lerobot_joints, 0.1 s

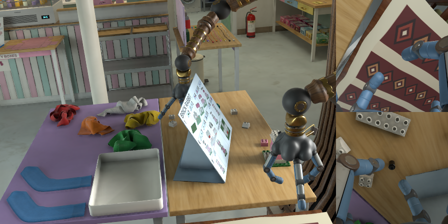R joints 27 69 -112 73 75 -64 -51, 713 -114 56, -1 1 -100, -26 97 1, 45, tips 0 -33 179, 145 0 158, 0 32 179, -146 0 157. L joints 96 80 -114 94 77 -67 -6, 451 706 158, 0 0 -100, -99 15 0, 53, tips 0 36 166, 146 0 158, 0 -36 166, -146 0 158. Torso joints 529. Base. Camera 858 1739 909, -2 -91 -41, -99 6 -8
{"right_j1.pos": 26.7, "right_j2.pos": 69.2, "right_j3.pos": -112.3, "right_j4.pos": 73.4, "right_j5.pos": 74.9, "right_j6.pos": -63.5, "right_j7.pos": -50.8, "right_grip.pos": 23, "right_thumb_x.pos": 0.0, "right_thumb_y.pos": -32.6, "right_thumb_z.pos": 178.7, "right_index_x.pos": 145.5, "right_index_y.pos": 0.0, "right_index_z.pos": 157.7, "right_middle_x.pos": 0.3, "right_middle_y.pos": 32.3, "right_middle_z.pos": 179.1, "right_ring_x.pos": -146.3, "right_ring_y.pos": 0.0, "right_ring_z.pos": 157.2, "left_j1.pos": 96.4, "left_j2.pos": 79.9, "left_j3.pos": -114.0, "left_j4.pos": 94.3, "left_j5.pos": 77.1, "left_j6.pos": -67.1, "left_j7.pos": -6.3, "left_grip.pos": 27, "left_thumb_x.pos": 0.0, "left_thumb_y.pos": 36.2, "left_thumb_z.pos": 166.1, "left_index_x.pos": 145.7, "left_index_y.pos": 0.0, "left_index_z.pos": 157.7, "left_middle_x.pos": 0.1, "left_middle_y.pos": -36.1, "left_middle_z.pos": 166.2, "left_ring_x.pos": -145.6, "left_ring_y.pos": 0.0, "left_ring_z.pos": 157.6, "t1.pos": 529.1, "forward.pos": 0.0, "left.pos": 0.0, "turn_left.pos": 0.0}

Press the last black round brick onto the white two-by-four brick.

{"right_j1.pos": 26.7, "right_j2.pos": 69.2, "right_j3.pos": -112.3, "right_j4.pos": 73.6, "right_j5.pos": 74.7, "right_j6.pos": -63.4, "right_j7.pos": -50.5, "right_grip.pos": 23, "right_thumb_x.pos": 0.0, "right_thumb_y.pos": -32.7, "right_thumb_z.pos": 178.7, "right_index_x.pos": 145.3, "right_index_y.pos": 0.0, "right_index_z.pos": 157.8, "right_middle_x.pos": 0.4, "right_middle_y.pos": 32.4, "right_middle_z.pos": 179.1, "right_ring_x.pos": -145.4, "right_ring_y.pos": 0.0, "right_ring_z.pos": 157.7, "left_j1.pos": 96.4, "left_j2.pos": 79.9, "left_j3.pos": -114.0, "left_j4.pos": 94.2, "left_j5.pos": 77.1, "left_j6.pos": -67.1, "left_j7.pos": -6.4, "left_grip.pos": 27, "left_thumb_x.pos": 0.0, "left_thumb_y.pos": 36.3, "left_thumb_z.pos": 166.1, "left_index_x.pos": 145.9, "left_index_y.pos": 0.0, "left_index_z.pos": 158.1, "left_middle_x.pos": 0.1, "left_middle_y.pos": -36.4, "left_middle_z.pos": 165.7, "left_ring_x.pos": -146.1, "left_ring_y.pos": 0.0, "left_ring_z.pos": 158.3, "t1.pos": 529.0, "forward.pos": 0.0, "left.pos": 0.0, "turn_left.pos": 0.0}
